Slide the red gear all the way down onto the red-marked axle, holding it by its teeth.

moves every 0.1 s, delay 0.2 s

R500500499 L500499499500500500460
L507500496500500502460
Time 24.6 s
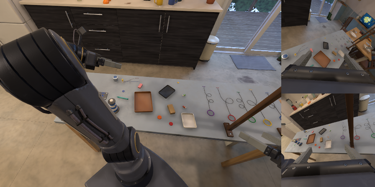C552 R595606290472553580594533511110e571535189 L472591365581552528552460425110e464532287

L518502490500499505460
R500499499 L529505484499498507500
L538508479499498508460
L542513478499498508468
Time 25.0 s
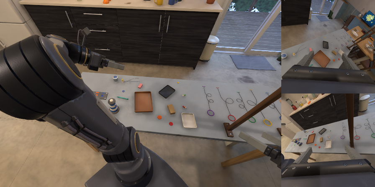C552 R595606290472553580594533511110e571535189 L477592362578556529555462425087e464532282

L542517478499497509500
L540520478498497509500
L538522479498498508500
L537525480499498508500
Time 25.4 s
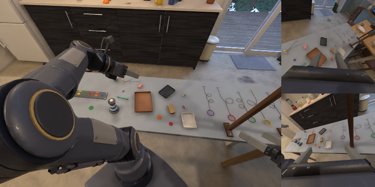C552 R595606290472553580594533511110e571535189 L495599353569566531562469428048e466534264

L536527480499498509500
L535529480499498509500
L534531482499498508500
L533534482499498508500
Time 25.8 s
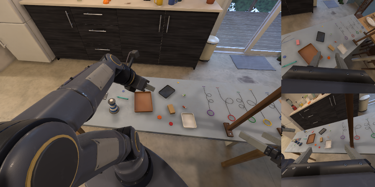C552 R595606290472553580594533511110e571535189 L511610345558575531568476431048e469536255

L531534483499498508500
L528534485498498507500
L525534486498498507500
L522532487499498506500
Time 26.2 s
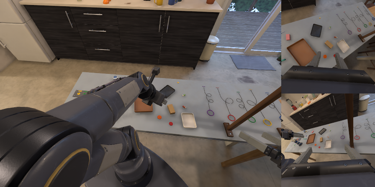C552 R595606290472553580594533511110e571535189 L526625337547582532573485433048e473535256

L520529489499498506500
L518528491499498506500
L518528492499499505500e540498520
L517531491499499506500
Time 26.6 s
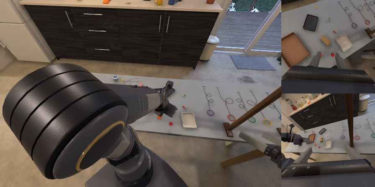C552 R595606290472553580594533511110e571535189 L534638332538587532576491435048e482532267

L514531492499498507500
L511527493498498505500
L508519495498499503500
L504509498
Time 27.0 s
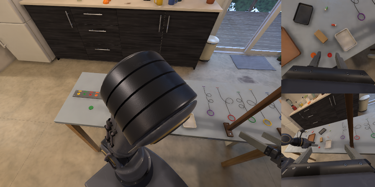C552 R595606290472553580594533511110e571535189 L541652329528590532578499438048e502533274

L501502499500500500500
hold
L499499500
L499500500500500500488
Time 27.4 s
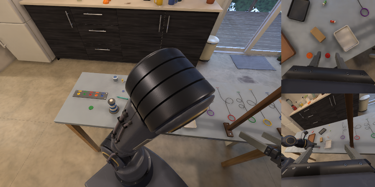C552 R595606290472553580594533511110e571535189 L543657327524592532579500438048e509534278

L499502500
L500504501
L500505501
L499505500
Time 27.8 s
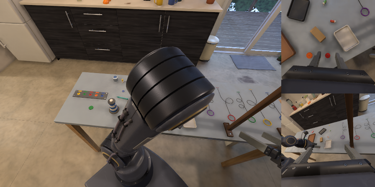C552 R595606290472552580594533511110e571535189 L543657327524592532579500438048e509534279

L499505500
L499505500
L499505500
L499505500
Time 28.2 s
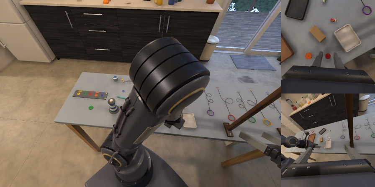C552 R595606290472552580594533511110e571535189 L543660328524592532579500439036e510534285

L499505500
L499505500
L499505500e500502517
L499505499e501502515
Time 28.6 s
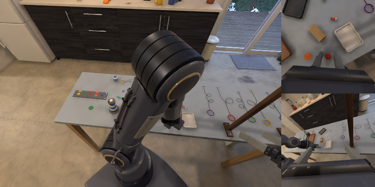C552 R595606290472553580594533511110e571535189 L543662328524592532579500438036e510535291

L499505499e505503507
L499499500e500500500
hold
hold
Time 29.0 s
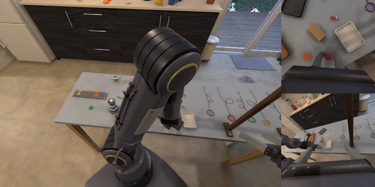C552 R595606290472552580594533511110e571535189 L543664328525591532579500438036e511535296

L499500499
hold
hold
L499499500500500500464
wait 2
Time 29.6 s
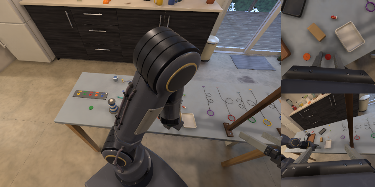C552 R595606290472553580594533511110e571535189 L543664328525592532579500438036e510535296

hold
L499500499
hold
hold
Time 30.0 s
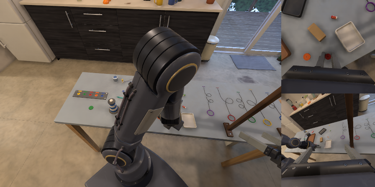C552 R595606290472553580594533511110e571535189 L543664328524592532579500438021e510535296

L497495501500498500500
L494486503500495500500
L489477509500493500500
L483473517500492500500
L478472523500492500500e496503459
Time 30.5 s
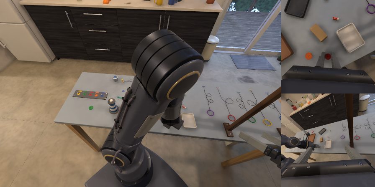C552 R595606290472553580594533511110e571535189 L542663328524592532580500440021e510534288

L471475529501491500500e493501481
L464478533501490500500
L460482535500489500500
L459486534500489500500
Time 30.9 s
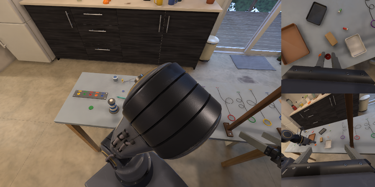C552 R595606290472552580594533511110e571535189 L533650338519592535587500451021e508535271

L457488534501490501500
L456491532501490501500
L454493532500489501500
L452494530500489500500e486496529
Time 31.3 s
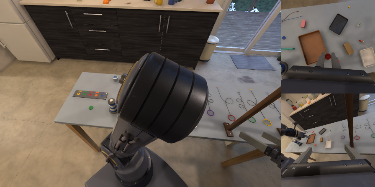C552 R595606290472552580594533511110e571535189 L516643352514592537594499465021e506533276

L453495527501490500500e481496527
L451497525501490501500e482498527
L450499522500490501500e483499526
L448500521500490500500e479500526
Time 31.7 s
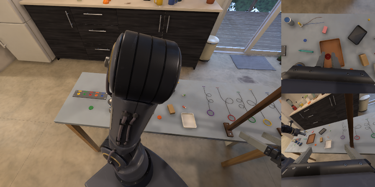C552 R595606290472552580594533511110e571535189 L496641366509592539598499480021e500532288

L448501518500490500500e470500522
L448502514501490501500e461500517
L446504511501489501500e456502514
L447506507500490500500e456505511
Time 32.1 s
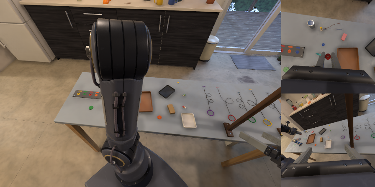C552 R595606290472553580594533511110e571535189 L474641375502592539600499495021e489531299

L446508504500490500500e458507508
L447510500500490501500e463508506
L448512496500490501500
L449515493500490500500
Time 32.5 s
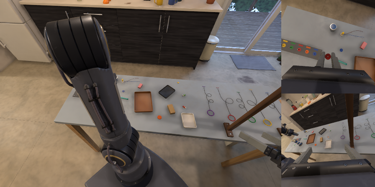C552 R595606290472553580594533511110e571535189 L450644379496592539599499510021e470533304

L453516490501489500500e477509509
L460517489501490501500e484508511
L471515491500492501500e487508510
L479512492500494500500e489507507
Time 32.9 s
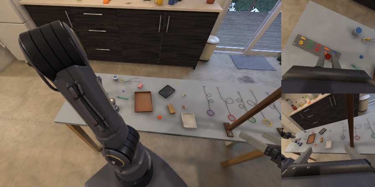C552 R595606290472553580594533511110e571535189 L431649377491592539597500524021e457537307

L488507495500497500500
hold
hold
hold
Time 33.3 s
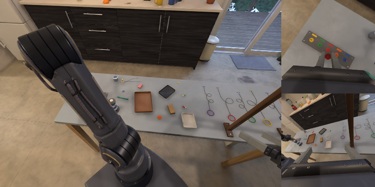C552 R595606290472553580594533511110e572535189 L419656373487592538594500534021e452540311

hold
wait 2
L500498499
hold
hold
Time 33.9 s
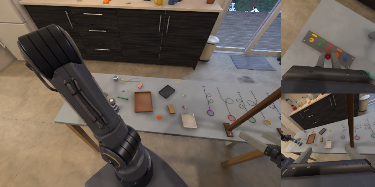C552 R595606290472553580594533511110e571535189 L419656373487592538594500534021e452540311

hold
L499500505
L497501510
L496502511
L496502509
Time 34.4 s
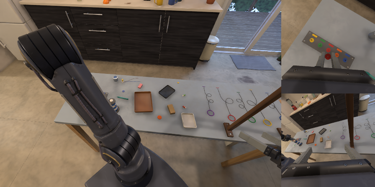C552 R595606290472553580594533511110e571535189 L419656373487592538594500534021e452541311

L497502506
L499503503
L500502501
hold
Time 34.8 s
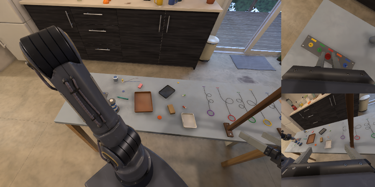C552 R595606290472553580594533511110e571535189 L417657378487592537594500534021e450543314

hold
hold
L500500499
L500501500
L500502500
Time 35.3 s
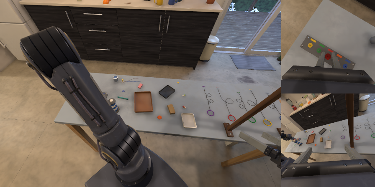C552 R595606290472553580594533511110e571535189 L417658379487592538594500534021e449543314

L500502499
L500502499
L500503499
L500503499
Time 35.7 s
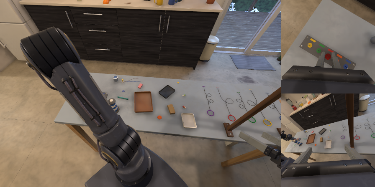C552 R595606290472553580594533511110e571535189 L417659379487592538594500534021e449543315

L500503499
L500503499
L500504499
L500504499
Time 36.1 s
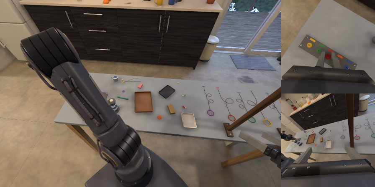C552 R595606290472553580594533511110e571535189 L417660379487592538594500534021e448544315

L500504499e502502505
L500504499
L500503499
hold
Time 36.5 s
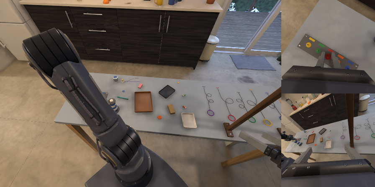C552 R595606290472553580594533511110e571535189 L417662379487592538594500534021e448545317

L500502499
hold
hold
L500500500
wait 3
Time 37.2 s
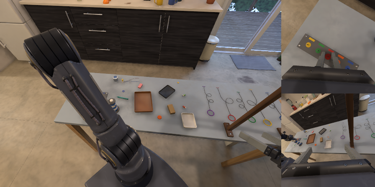C552 R595606290472553580594533511110e571535189 L417662379487592538594500534021e448545317

L500499499
hold
hold
hold
L500499500500500500514
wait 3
L500500499
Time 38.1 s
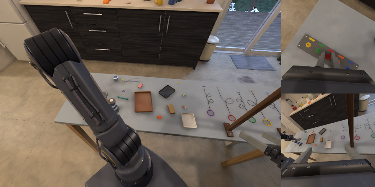C552 R595606290472553580594533511110e571535189 L417662379487592537594500534021e448545317

hold
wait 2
L500497499
L500490499
L500481498
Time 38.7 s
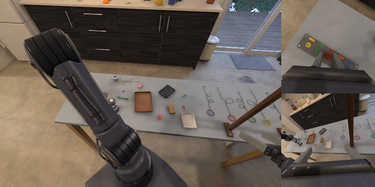C552 R595606290472553580594533511110e571535189 L417663379487592537594500534035e448545317

L501469496
L503462493
L505458487
L506461483
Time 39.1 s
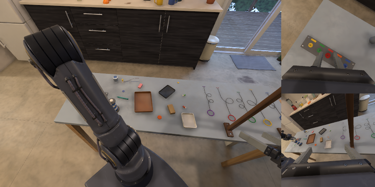C552 R595606290472553580594533511110e571535189 L417657378487592537594500534035e452541314

L506470483
L505481487
L503491493
hold
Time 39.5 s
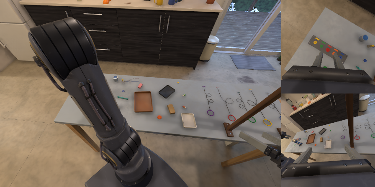C552 R595606290472553580594533511110e571535189 L419639372486592538594500534035e465534304

L499500499
hold
hold
hold
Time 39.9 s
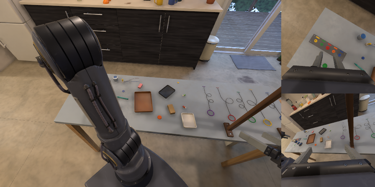C552 R595606290472553580594533511110e571535189 L420637370486592537594500534035e468533303

hold
hold
hold
hold
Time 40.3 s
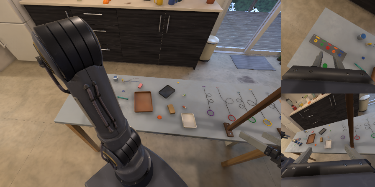C552 R595606290472553580594533511110e571535189 L420637370486592537594500534035e467533303

hold
hold
hold
hold
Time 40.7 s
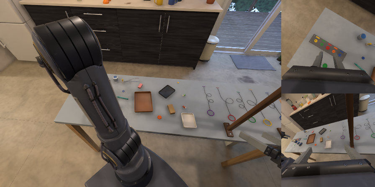C552 R595606290472553580594533511110e571535189 L420637370486592537594500534035e467533303

done
